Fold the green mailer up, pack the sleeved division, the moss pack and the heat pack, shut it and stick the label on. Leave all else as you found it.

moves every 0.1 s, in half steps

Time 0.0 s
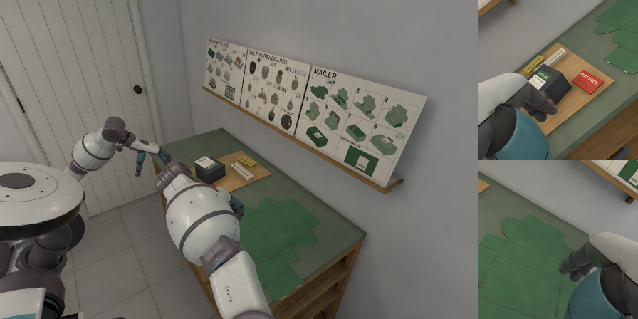C534 R481662405500600500591500542119t521486652i530630654m506630655e508618290 L399677500500600500410500457119t521514652i530370654m506370654e289697489

hold
R500496500 L500498500
R500488500e504514505 L500490500e502492501
R498478499e506520509 L500478500e502482501
R498470499e505514511 L500468500e501472498
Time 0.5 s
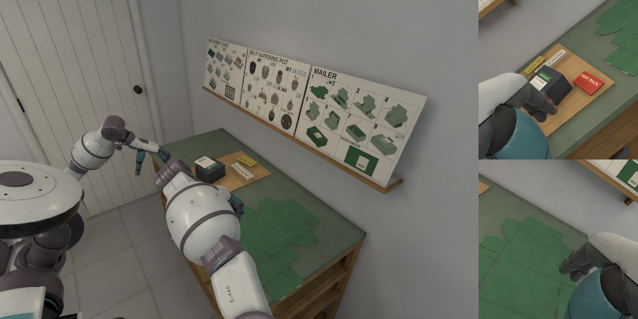C534 R481659405500600501591500542119t521486652i530630654m506630655e509620291 L399675500501600500410500457119t521514652i530370654m506370654e289695489

R500462500e502500508 L498460499e500464500
R499452502e500492510 L498452499e501456503
R499446502e498486511 L500446500e503450507
R500440500501500498500e498480511 L502440501501500498500e503446507
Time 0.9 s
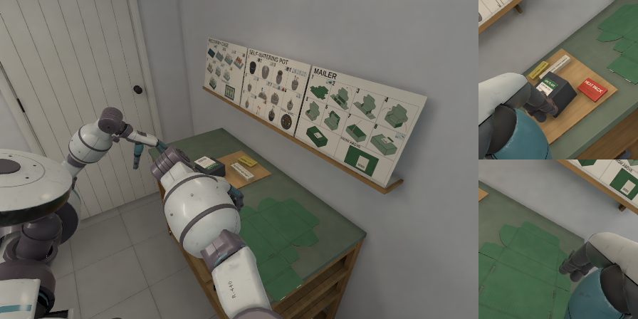C534 R481650405499600501591500542119t521486652i530630654m506630655e509619293 L399665499501600500410500457119t521514652i530370654m506370654e290686490

R500448500e496478507 L500448500e502452504
R500454500e497478505 L498454499e501458503
R500458500e497478505 L500460500e502462501
R500458500e497474505 L500456500e502458501
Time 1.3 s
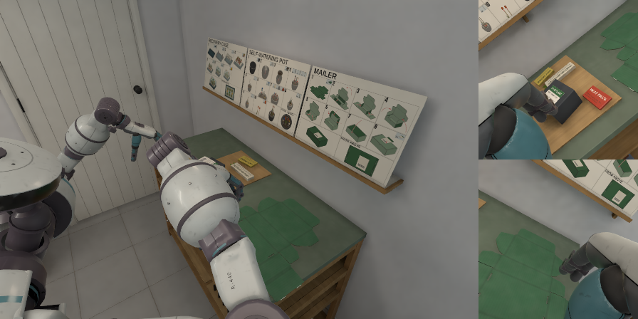C534 R481639405500600501591500542119t521486652i530630654m506630655e508615294 L399655499501600500410501457119t521514652i530370654m506370654e290677491

R500454500e495470504 L500454500e502456501
R500456500e495470504 L500456500e502456501
R500454500e495470504 L500454500e502456501
R500454500e495468504 L500452500e502454501
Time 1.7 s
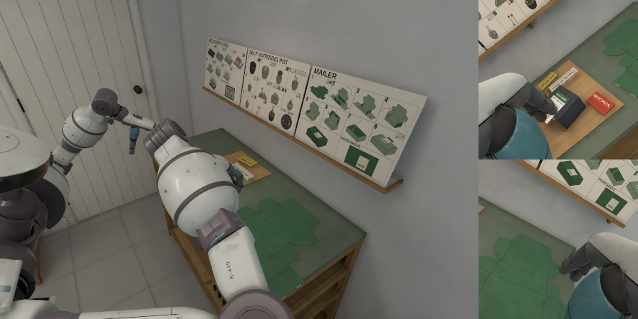C534 R481630405500600501591500542119t521486652i530630654m506630655e507609295 L399646499501600500410501457119t521514652i530370654m506370654e290668491

R500450500e495466504 L500450500e502452501
R500452500e495466504 L500452500e500454500
R500452500e493464503 L500452500e500454500
R500448500501500498500e493464503 L500450500e500452500
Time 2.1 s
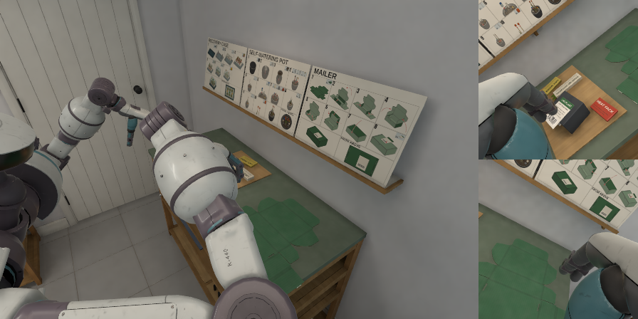C534 R481620405500600501591500542119t521486652i530630654m506630655e506601295 L399636499501600500410501457119t521514652i530370654m506370654e291658491

R500450500e492464502 L500450500e500452500
R498450499e492462502 L500450500e498452499
R498454499e490462500 L500452500e497454498
R500452500e489464502 L500452500e497454498
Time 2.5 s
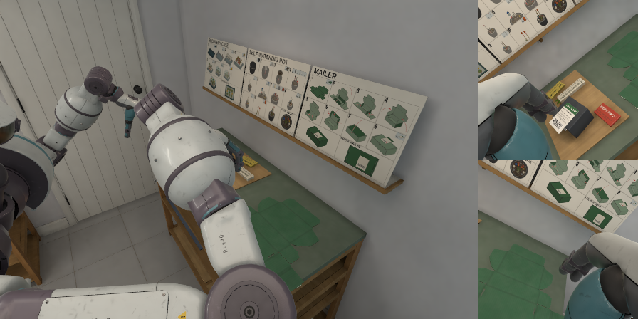C534 R481610405501600501591499542119t521486652i530630654m506630655e504594295 L399626499501600500410501457119t521514652i530370654m506370654e291648491

R500452500e487466501 L500452500e497452498
R500456500e486468500 L500454500e496454495
R500462500e482472498 L500460500e496456492
R502472501e482476495 L500470500e493462488
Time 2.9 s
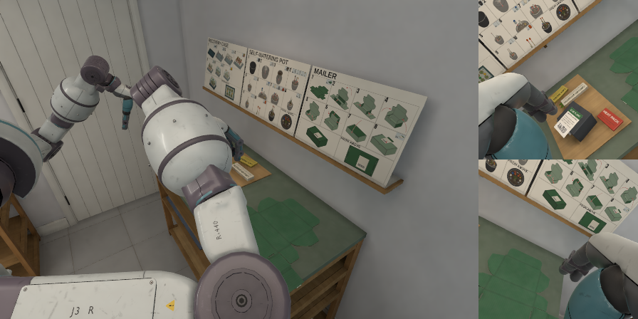C534 R481601405501600501591499542119t521486652i530630654m506630655e501588295 L399616500501600500410501457119t521514652i530370654m506370654e290638491

R502484501499500502500e484492499 L500482500e494472491
Re491512506 Le496486495
R502504501 L502502501499500502500
R502502501
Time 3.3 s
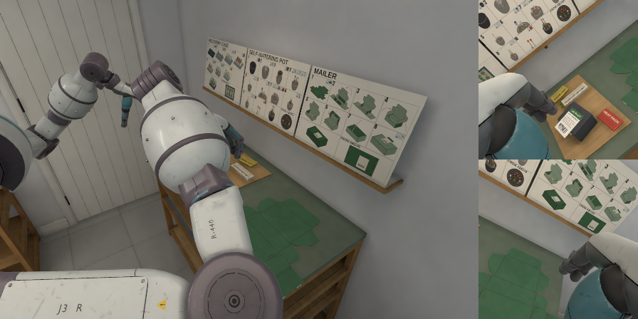C534 R481600405499600501591500542119t521486652i530630654m506630655e499589295 L399615500500600500410500457119t521514652i530370654m506370654e289634489

hold
R498494499500500500500
hold
B502501503
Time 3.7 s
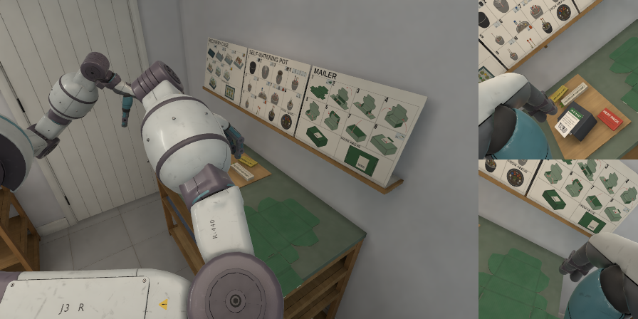C534 R481599405499600501591500542119t521486652i530630654m506630655e499588295 L399615500500600500410500457119t521514652i530370654m506370654e289634489

B511507512
B525516527
B537524540
B543527547
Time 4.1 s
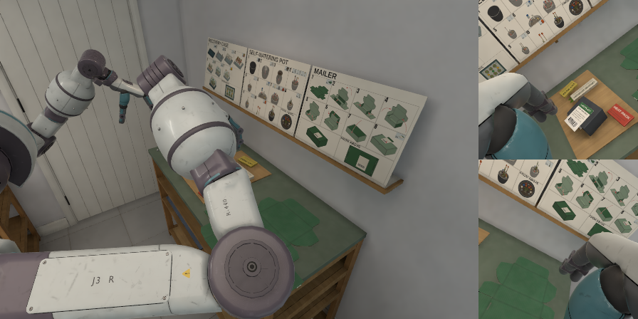C534 R481598420500600502588500548119t521486652i530630654m506630655e507588313 L393613509500600501413501451119t521514652i530370654m506370654e285634494

B540526544
B531520533
B516510517
hold
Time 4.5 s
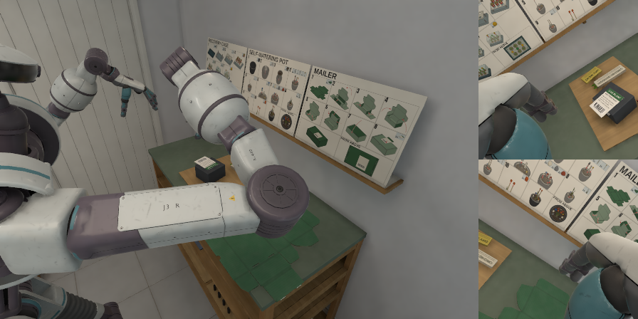C534 R482600451499600499583501556119t521486652i530630654m506630655e516588343 L385616531500600499418499443119t521514652i530370654m506370654e278634500

hold
hold
hold
hold
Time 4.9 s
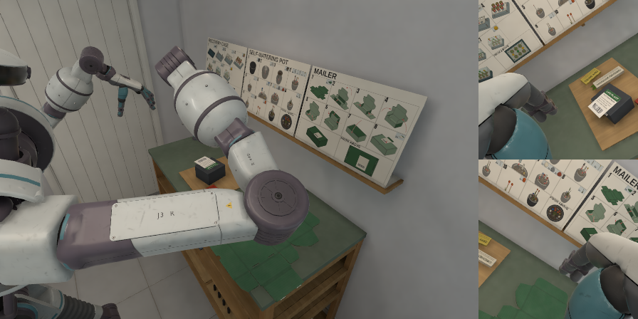C534 R481599446499600501583500556119t521486652i530630654m506630655e516588341 L385614526500600500418500443119t521514652i530370654m506370654e278634500

hold
hold
hold
hold
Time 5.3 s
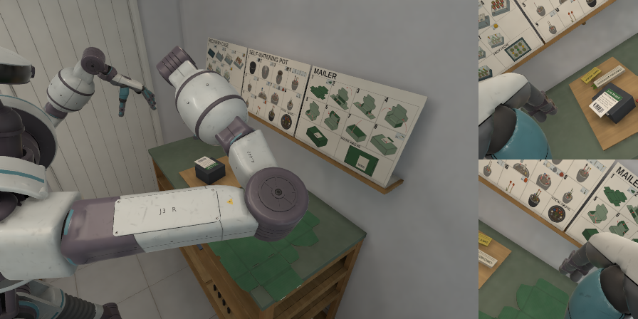C534 R481599447499600500583500556119t521486652i530630654m506630655e516588342 L385614528500600500418500443119t521514652i530370654m506370654e278634500

hold
E498506
E490527
E478557
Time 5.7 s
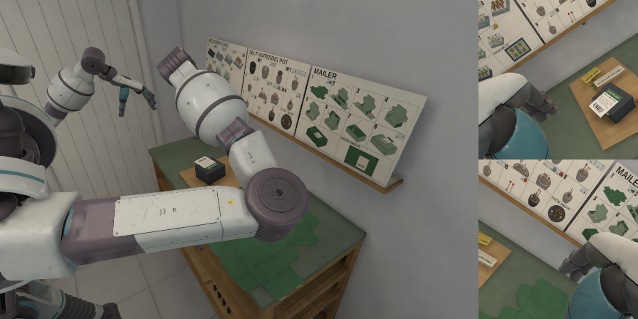C534 R481599448499600500583500556119t521486652i530630654m506630655e516588342 L385615528500600500418500443119t521514652i530370654m506370654e278634500

E467585
E462597
E467586
E478557
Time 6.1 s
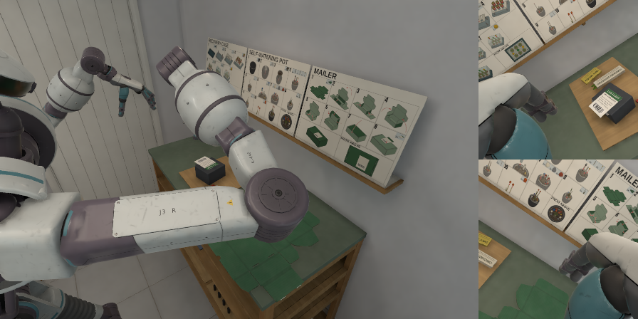C534 R481599447499600501583500556119t521486652i530630654m506630655e516588342 L385614527500600500418500443119t521514652i530370654m506370654e278634500

hold
hold
hold
hold
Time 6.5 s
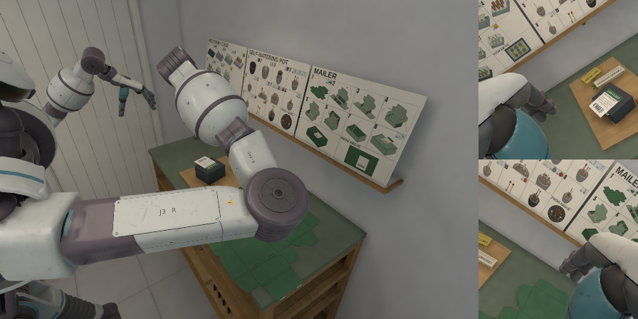C534 R481599447499600500583500556119t521486652i530630654m506630655e516588342 L385614528500600500418500443119t521514652i530370654m506370654e278634500

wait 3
Ri498500500m500490500
Ri496500500m500463493
Ri493500499m501436468
Ri494500499m502440450
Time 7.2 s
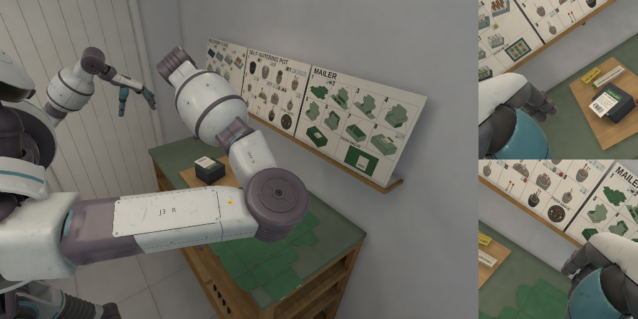C534 R481599447499600500583500556095t521486652i524629653m506576635e516588342 L385614528500600500418500443119t521514652i530370654m506370654e278634500

Rm503465449
hold
hold
Rm500499496
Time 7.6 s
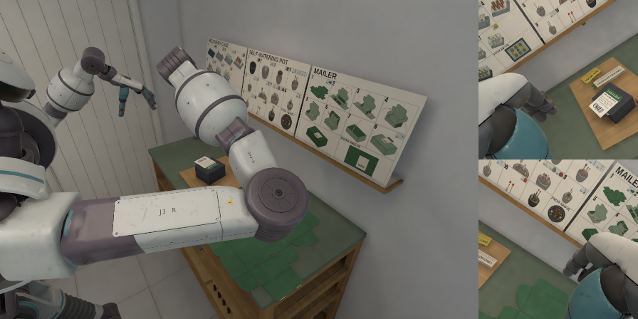C534 R481599447499600500583500556085t521486652i522629653m508555594e516588342 L385614528500600500418500443119t521514652i530370654m506370654e278634500

hold
hold
R500502500
R501504498499498502500
R502508497498494503500e500516496
